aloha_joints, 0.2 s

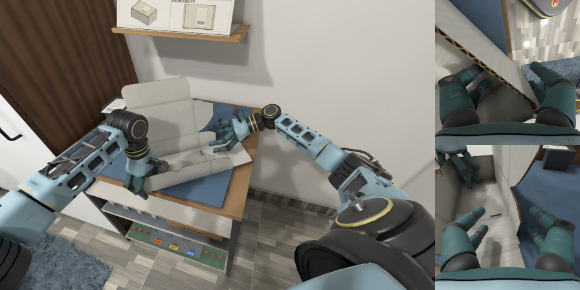R joints 25 57 -21 75 125 -65 10, 559 -314 58, 43 82 -38, 89 -46 1, 71, tips 18 -44 131, 19 44 131, -19 44 131, -19 -44 131. L joints 77 -5 -77 55 72 -95 -1, 516 -53 28, -1 2 -100, -52 85 3, 69, tips 19 43 129, 19 -42 129, -19 -42 129, -19 43 129. Torso joints 601. Base. Head -33 43. Camera 119 -46 506, 61 -40 -68, -54 -84 0
[1.352, -0.080, -1.348, 0.968, 1.256, -1.664, -0.011, 0.61, 0.019, 0.043, 0.129, 0.019, -0.042, 0.129, -0.019, -0.042, 0.129, -0.019, 0.043, 0.129, 0.436, 1.003, -0.369, 1.318, 2.189, -1.140, 0.168, 0.64, 0.018, -0.044, 0.131, 0.019, 0.044, 0.131, -0.019, 0.044, 0.131, -0.019, -0.044, 0.131, 0.601, 0.000, 0.000, 0.000, -0.575, 0.752]

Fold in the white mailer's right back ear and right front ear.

[1.349, -0.112, -1.362, 0.909, 1.256, -1.671, -0.033, 0.65, 0.019, 0.043, 0.129, 0.019, -0.046, 0.130, -0.019, -0.044, 0.130, -0.019, 0.043, 0.129, 0.447, 0.995, -0.374, 1.303, 2.184, -1.146, 0.166, 0.64, 0.019, -0.044, 0.131, 0.019, 0.044, 0.131, -0.019, 0.044, 0.131, -0.019, -0.044, 0.132, 0.600, 0.000, 0.000, 0.000, -0.575, 0.752]
